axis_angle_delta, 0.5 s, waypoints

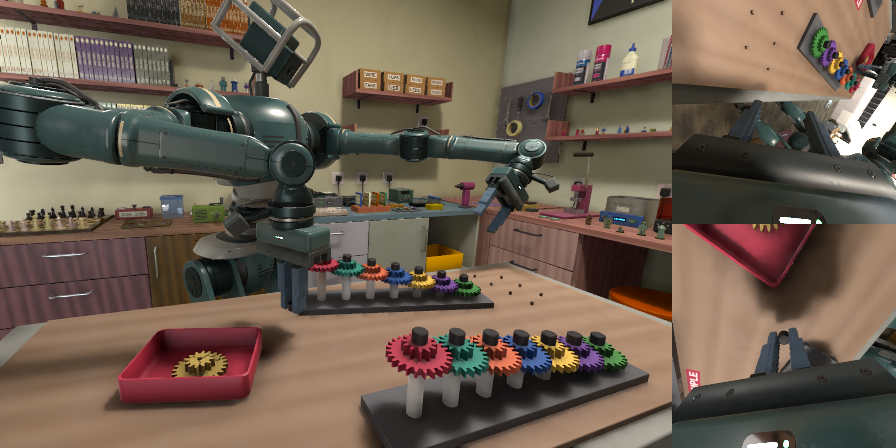R 394 -306 59, 0 1 -100, -100 9 0, 15. L 585 181 136, -33 -59 -74, -38 -64 67, 60. Base. Camera 697 -660 278, -53 82 -20, 84 55 2

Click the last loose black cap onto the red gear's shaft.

right position: -1.2 7.3 7.1; rotation: -0.06 0.98 0.21 0.1; gripper: 0.0
left position: 0.0 0.0 0.0; rotation: 0.90 0.10 -0.42 0.1
base: 0.0 0.0 0.0
